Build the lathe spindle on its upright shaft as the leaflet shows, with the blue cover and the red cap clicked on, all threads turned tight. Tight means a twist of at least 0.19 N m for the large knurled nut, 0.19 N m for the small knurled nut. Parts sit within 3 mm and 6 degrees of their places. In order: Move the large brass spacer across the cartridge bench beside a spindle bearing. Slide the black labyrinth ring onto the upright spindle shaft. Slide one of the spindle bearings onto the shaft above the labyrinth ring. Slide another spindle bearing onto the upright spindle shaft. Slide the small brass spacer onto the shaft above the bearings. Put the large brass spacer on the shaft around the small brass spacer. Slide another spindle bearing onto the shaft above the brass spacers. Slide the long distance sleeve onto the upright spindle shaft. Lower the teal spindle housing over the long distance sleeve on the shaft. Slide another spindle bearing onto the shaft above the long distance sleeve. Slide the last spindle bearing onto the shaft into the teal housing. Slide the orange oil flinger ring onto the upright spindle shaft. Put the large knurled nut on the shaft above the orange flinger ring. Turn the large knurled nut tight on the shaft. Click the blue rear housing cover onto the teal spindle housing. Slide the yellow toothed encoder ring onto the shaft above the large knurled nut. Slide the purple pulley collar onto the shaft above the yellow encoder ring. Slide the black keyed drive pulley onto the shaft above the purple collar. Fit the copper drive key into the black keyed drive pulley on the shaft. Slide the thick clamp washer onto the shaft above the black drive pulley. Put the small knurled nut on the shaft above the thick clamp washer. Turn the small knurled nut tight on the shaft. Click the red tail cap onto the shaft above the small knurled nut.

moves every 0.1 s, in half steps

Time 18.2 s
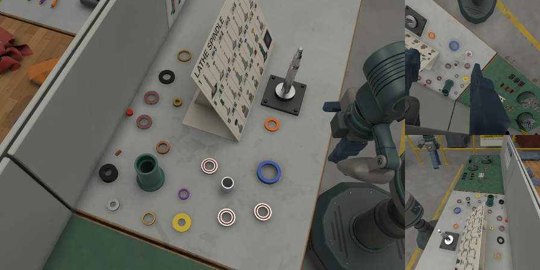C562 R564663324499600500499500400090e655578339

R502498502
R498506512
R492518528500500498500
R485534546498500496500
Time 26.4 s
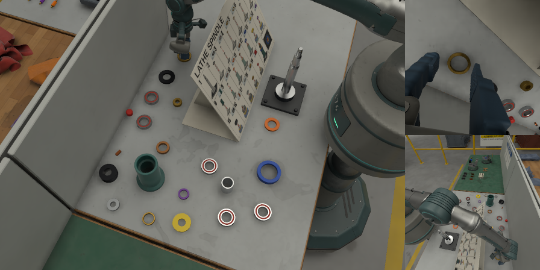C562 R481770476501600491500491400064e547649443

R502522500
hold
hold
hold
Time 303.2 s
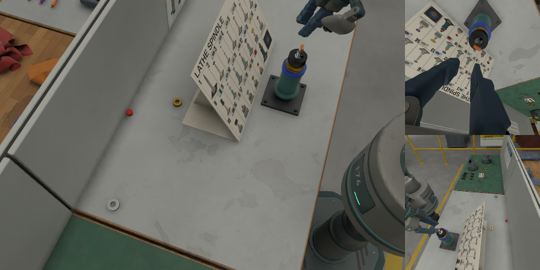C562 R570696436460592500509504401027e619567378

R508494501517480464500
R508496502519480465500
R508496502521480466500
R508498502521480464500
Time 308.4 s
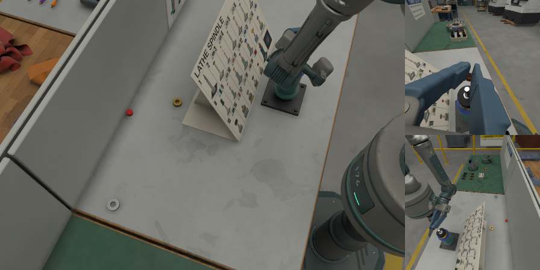C562 R579700439548538579576526441006e574587371

R507504492478534536500
R506506492477534535500
R506506492477532536500
R507504492479532537500
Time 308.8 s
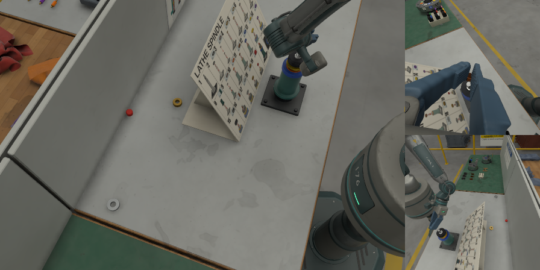C562 R580702437552563558551531420006e584580372

R507504492479534537500
R505506491479534536500
R502508490479532536500
R502506490479532537500
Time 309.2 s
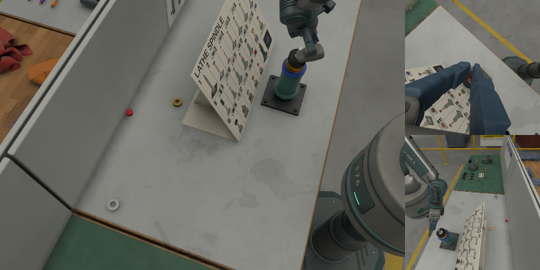C562 R580704436543584534521528406006e594575375

R503506490481534538500
R503508492481534539500
R502510490482532538500
R501510490484532537500
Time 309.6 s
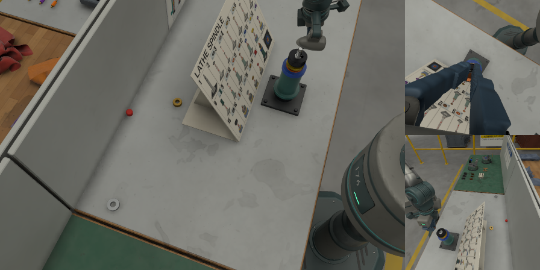C562 R580706434520597511486514402006e603572378

R501510492486532534500
R501512494487528529500
R501518494491520523500
R501522496496514514500
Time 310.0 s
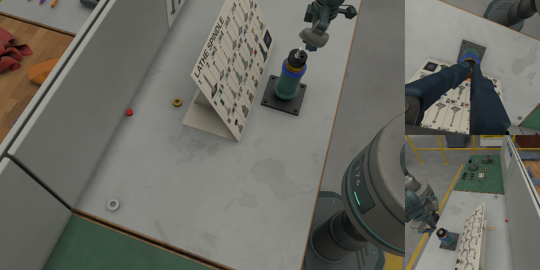C562 R580709434503600501468502405006e609572382

R501514496498508507500
hold
R503498497
hold
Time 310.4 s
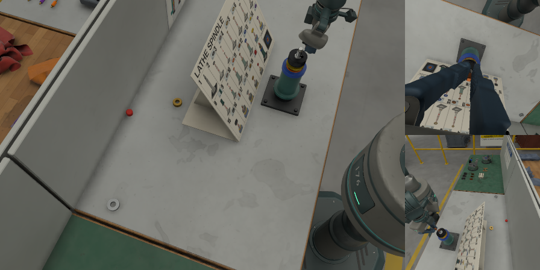C562 R579711433500600500465500406006e609573383

hold
hold
R503506497
R504514494
R502520495
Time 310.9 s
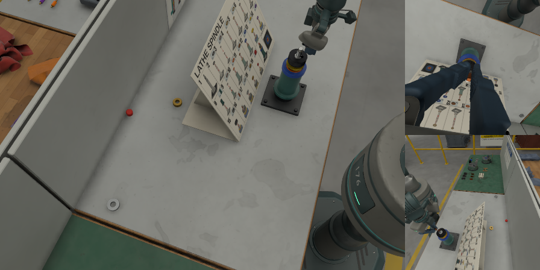C562 R580713433500600500465500406006e608573384

R501522497
R497520499
R496518500
R496514500
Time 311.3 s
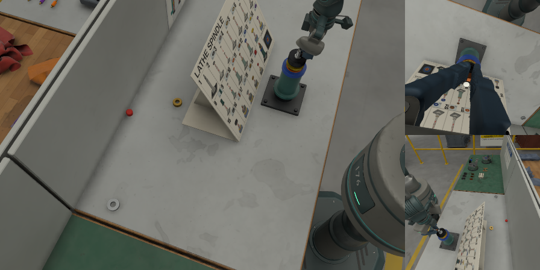C562 R579718433500600500465500406006e606576387

R497508499
hold
R500500500
hold
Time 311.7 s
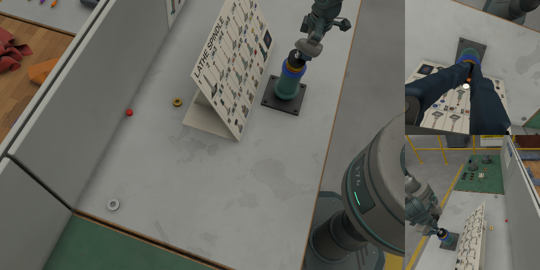C562 R579720433500600500465500406006e606577388

hold
R502498499
R502500499
R502502499
R501504497
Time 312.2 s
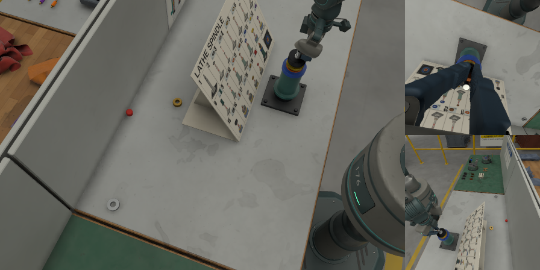C562 R579720433500600500465500406006e605578389

R501504497
R501502497
hold
hold
R502498499500498500511
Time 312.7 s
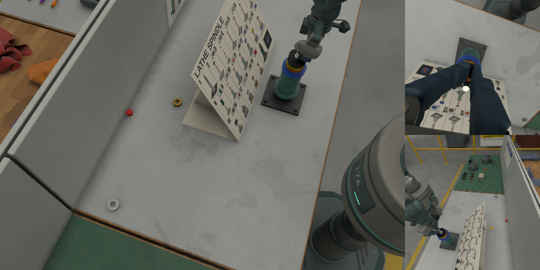C562 R579721433500600500465500406006e605578389

hold
R501496497
hold
hold
hold
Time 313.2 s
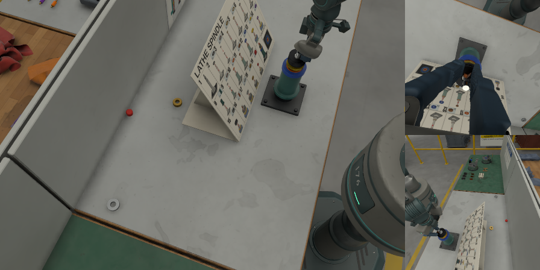C562 R579721433500600500466500406017e605578389

hold
hold
R507498495
R511498494500500500492
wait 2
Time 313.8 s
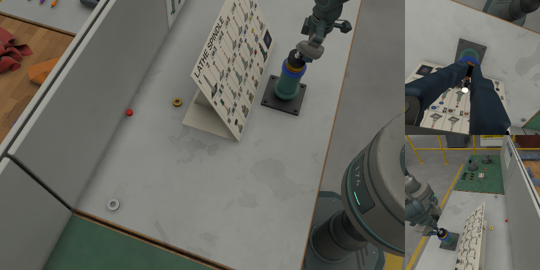C562 R580721433500600500466500406010e606577389

hold
hold
R502496499
hold
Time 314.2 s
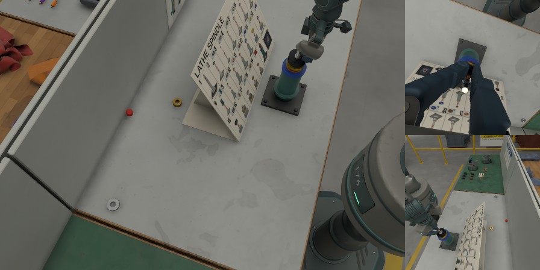C562 R580721433500600500466500406009e606578389

R504498499
R504498499
hold
hold
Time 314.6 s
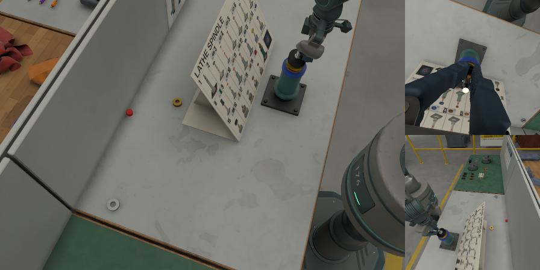C562 R580721433500600500466500406009e606578389

hold
R503498497
R505498496500500500503
R506496498500500500503
R504496499501500502503
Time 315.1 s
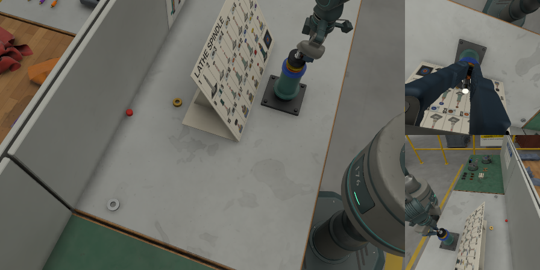C562 R580721433500600500466500406010e606577389

R501498497501500502497
R501498497
hold
hold
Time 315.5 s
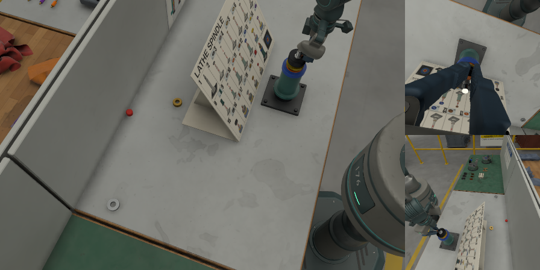C562 R580721433500600500466500406007e606577389

hold
hold
R498496501
R496496501
R494496500
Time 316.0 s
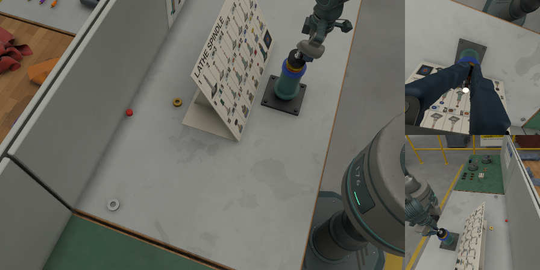C562 R580721433500600500466500406007e606577389

R494498500
R496498500500500500500
hold
hold
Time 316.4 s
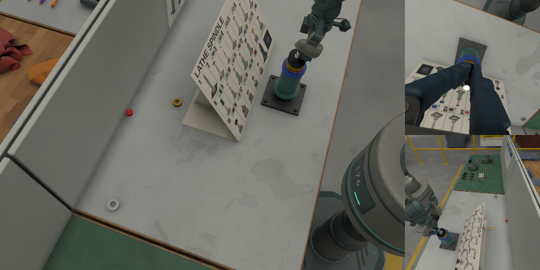C562 R579721434500600500466500406006e605578389

hold
R503496497500500500505
hold
hold
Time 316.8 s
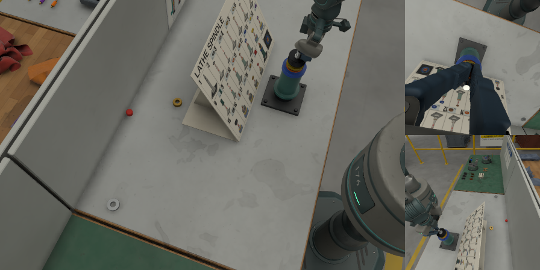C562 R579721434500600500466500406005e605578389

hold
hold
R503498497
R505498496
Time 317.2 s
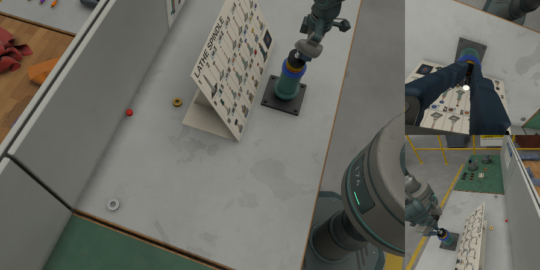C562 R579721433500600500466500406011e605578389

hold
hold
hold
R512478493
